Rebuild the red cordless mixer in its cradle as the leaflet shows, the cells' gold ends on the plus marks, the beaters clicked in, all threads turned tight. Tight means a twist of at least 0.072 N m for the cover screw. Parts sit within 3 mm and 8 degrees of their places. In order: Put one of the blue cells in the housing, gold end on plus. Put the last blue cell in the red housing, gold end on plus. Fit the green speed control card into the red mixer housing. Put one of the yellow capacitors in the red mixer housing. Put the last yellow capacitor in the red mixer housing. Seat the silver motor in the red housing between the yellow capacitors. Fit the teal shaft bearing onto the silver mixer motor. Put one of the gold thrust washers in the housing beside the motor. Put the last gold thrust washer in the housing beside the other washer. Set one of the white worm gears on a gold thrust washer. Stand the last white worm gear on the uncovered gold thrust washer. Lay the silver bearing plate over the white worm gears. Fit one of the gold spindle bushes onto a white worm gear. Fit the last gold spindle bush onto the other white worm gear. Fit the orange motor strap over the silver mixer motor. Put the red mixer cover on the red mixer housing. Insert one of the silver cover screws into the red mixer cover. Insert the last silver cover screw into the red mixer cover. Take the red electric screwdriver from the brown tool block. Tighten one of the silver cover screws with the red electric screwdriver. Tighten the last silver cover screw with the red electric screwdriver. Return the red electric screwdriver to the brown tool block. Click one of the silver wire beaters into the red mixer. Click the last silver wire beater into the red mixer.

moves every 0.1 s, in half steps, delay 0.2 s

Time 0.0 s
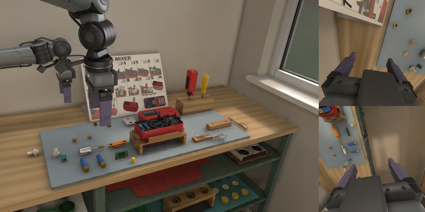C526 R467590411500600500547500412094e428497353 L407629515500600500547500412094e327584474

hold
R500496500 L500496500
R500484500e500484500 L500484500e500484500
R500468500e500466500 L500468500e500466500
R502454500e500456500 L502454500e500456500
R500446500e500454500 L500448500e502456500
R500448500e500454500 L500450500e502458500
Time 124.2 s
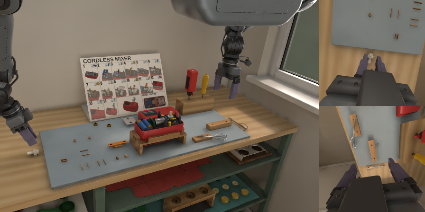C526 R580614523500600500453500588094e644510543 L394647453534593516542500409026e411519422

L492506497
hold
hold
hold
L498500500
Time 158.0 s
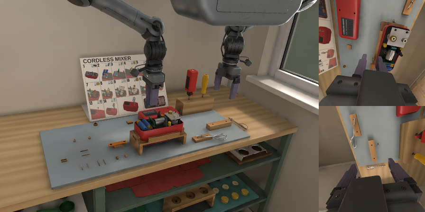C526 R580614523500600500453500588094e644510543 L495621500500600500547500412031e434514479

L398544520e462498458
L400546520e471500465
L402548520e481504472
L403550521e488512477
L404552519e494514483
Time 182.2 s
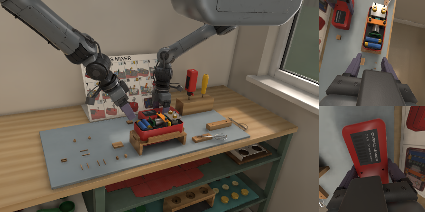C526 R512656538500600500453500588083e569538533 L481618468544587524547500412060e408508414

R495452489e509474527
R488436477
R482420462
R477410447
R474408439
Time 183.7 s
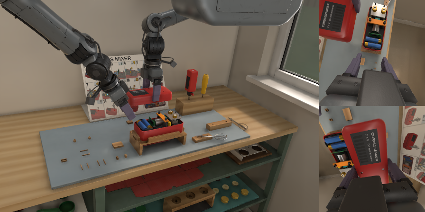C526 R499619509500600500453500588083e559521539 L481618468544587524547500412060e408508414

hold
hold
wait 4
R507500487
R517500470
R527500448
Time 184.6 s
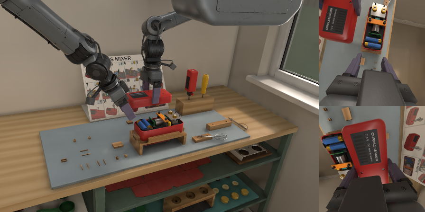C526 R500620509500600500453500588083e560522539 L481618468544587524547500412060e408508414

R535500433
R539500430e493506491
R537500431e481492492
R530498445e483494492
R522498458
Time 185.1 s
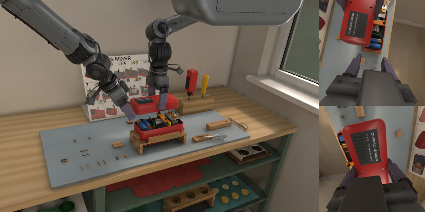C526 R508620493500600500453500588083e559523537 L482618468544587524547500412060e408508414

R512500477
R507502487
R503508494
R500514498
R500520500
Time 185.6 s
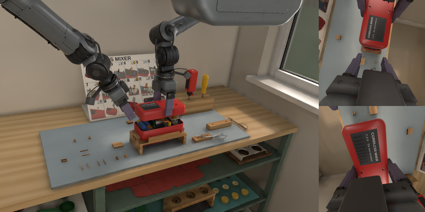C526 R513620485500600500453500588083e558525536 L481618468544587524547500412060e408508414

R500524500502500500500
R500522502
R500518500
R500512500
R500508500
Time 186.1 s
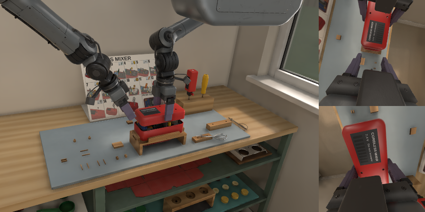C526 R513626485500600501453500588083e558528534 L481618468544587524547500412060e408508414

R500506500
R500506500
R500504500
R500504500
R500506500
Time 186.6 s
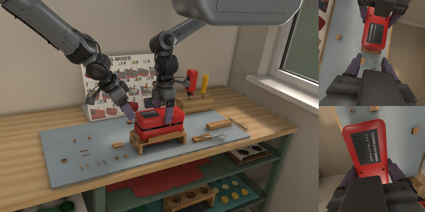C526 R513629485500600501453500588083e558529533 L481618468544587524547500412060e408508414

R500506500
hold
hold
hold
R500502500 L513496507
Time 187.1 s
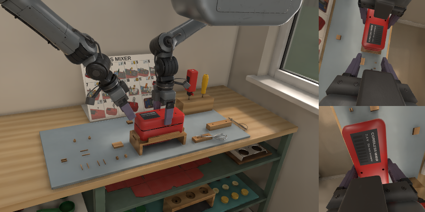C526 R513630485500600501453500588083e558529533 L481618468544587524547500412060e408508414

R500504500 L527494515
R500504500 L538496522
R500504500500500500511 L544500522e505520547
L548504523
R500498502 L546508525
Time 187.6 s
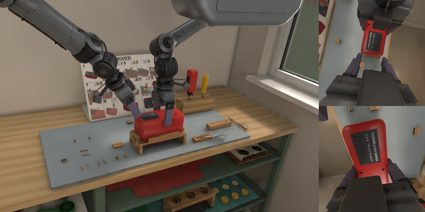C526 R512631484500600500453500588083e558530533 L489617472544587524547500412060e408511421

R500486500 L542512522
R500470500 L534514519
R500462500 L521516510
R504460502500498500460 L508514503
R515460510500496500460e508474523 L500510500
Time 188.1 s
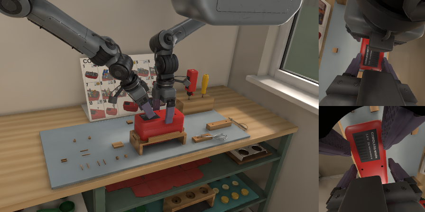C526 R513625485500600501453500588094e558527534 L499621478544587524547500412060e412519431

R528464517498494502460e525472533 L500506500
R545474529496488504460e552476545 L500504500
R561482536495480508460e575476552 L500504500
R570492541493474509460 L500504500
R572502543493470509468
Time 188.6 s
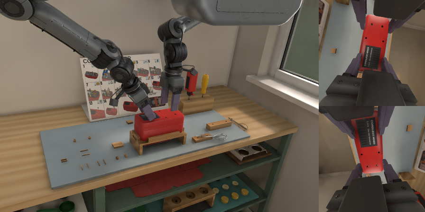C526 R522617490497600498444500583047e569521544 L499622477544587524547500412060e412520431

R570520541491470509500 L500504500
R565536537491470509500 L500504500
R549554529491474507500e576504508
R534570519493478505500e545516496 L500504500500500500500
R517582510496482504500e519534486
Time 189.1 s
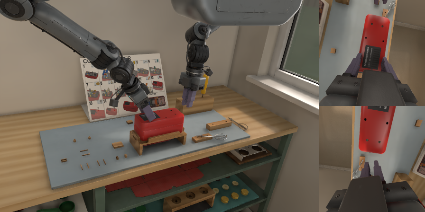C526 R540624501490599488424500565015e596518552 L499623477544587524547500412060e412520431

R506586501496488504500e500542480
R496580498e486542479
R492566495e490546475
R493548493e500542476
R494532495e504530480
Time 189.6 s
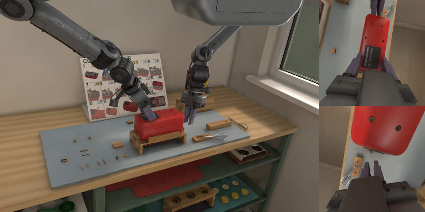C526 R541646502489598484418500557015e596529547 L499623477544587524547500412060e412520431

R496514500e503514490
R500504500
hold
hold
hold
R500504496
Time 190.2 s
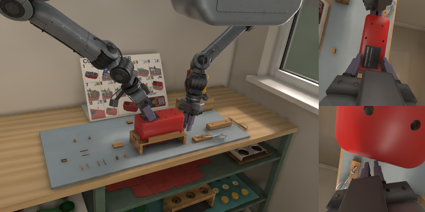C526 R541650501489598485418500558015e597533544 L499623477544587524547500412060e412520431

R499510494
R497516492
R495518491
R497518492
R497518494
R496516496
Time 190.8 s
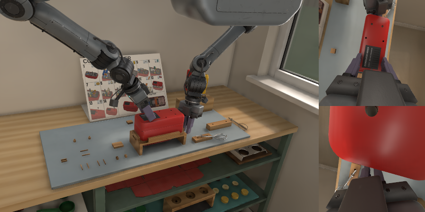C526 R540654499489598485418500558015e595536542 L499623477544587524547500412060e412520431

R498514498
R500510498
R500508498
hold
hold
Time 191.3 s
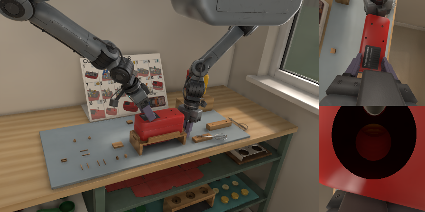C526 R539657498489598485418500558015e594538540 L499623477544587524547500412060e412520431

R500502500500500500493
hold
hold
hold
hold
hold
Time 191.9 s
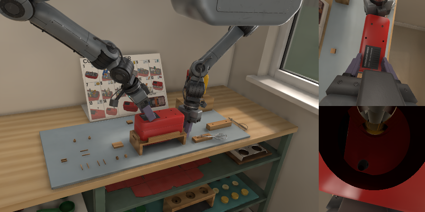C526 R539658498489598485418500558008e594538540 L499623477544587524547500412060e412520431

hold
hold
R500500500
R502496502
R507494507500498500500
R511496511500492500500
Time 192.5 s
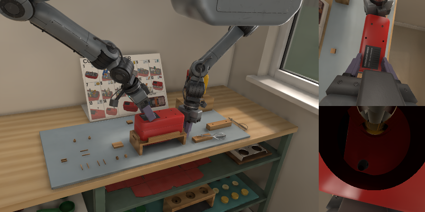C526 R539657498489598485418500558008e594538540 L499623477544587524547500412060e412520431

R515498516500484500500
R516498518500476500500e505490509
R516498522500470500500e508494505
R514500523500464500500
R510500525500462500500
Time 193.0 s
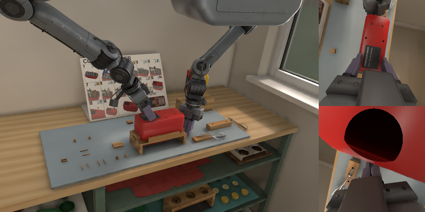C526 R543656502491598483411500545008e596536542 L499623477544587524547500412060e412520431

R506500523500462500500e487492505
R504500522500464498500e492498501
R502500520500464498500
R498500518500462500500
R498500516500462500500e488500497
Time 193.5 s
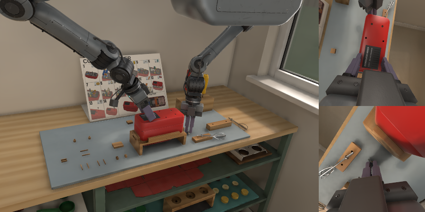C526 R545656509498598482401500511008e592533544 L499623477544587524547500412060e412520431

R499500514500464500500e488504495
R499500512500464500500
R495500510500462500500
R497500506500462500500e482504494
R498500504500464500500
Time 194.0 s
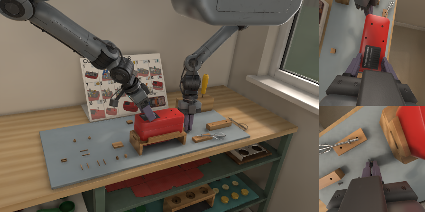C526 R544656513505598482403500475008e587532543 L499623477544587524547500412060e412520431

R500502502500464498500
R496502502500466500500e480504494
R498502498500470500500e495510491
R502504498500476498500
R498504500500484500514
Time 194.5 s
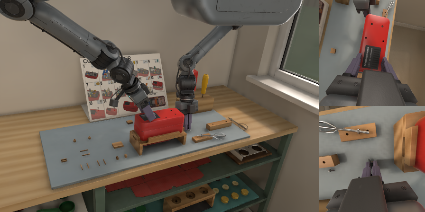C526 R543657513511598484417500444008e583534541 L499623477544586524547500412060e412520431

hold
R502502500500498500500
hold
hold
hold
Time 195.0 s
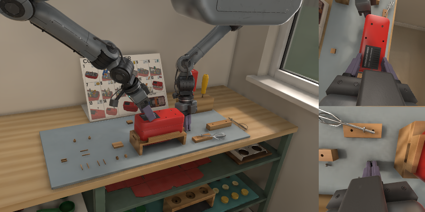C526 R543657513512598485423500436017e581534541 L499623477544587524547500412060e412520431

R500498500
R500494500
R500488500
R500480500
R500476500
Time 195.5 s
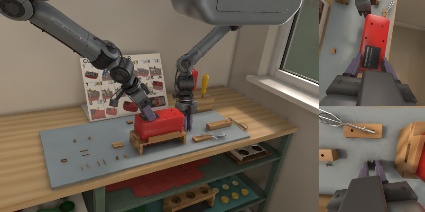C526 R543657513512598485423500436022e581533541 L499623477544587524547500412060e412520431

R500476500
R500478500
R500482500
R500490500
R500496498
